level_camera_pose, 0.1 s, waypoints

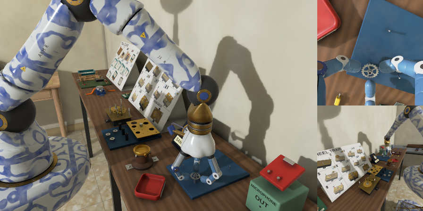R 99 412 472, -1 100 0, 96 1 29, 33, tips 0 -25 133, 21 12 132, -21 13 132. Base. Camera 1303, 0 38 92, 100 1 0
R525603368499600500596501529033t500500500i500500500m500500500 B500500500

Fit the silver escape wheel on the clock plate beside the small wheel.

R525603368499600500596501529028t500505500i496498500m504497500
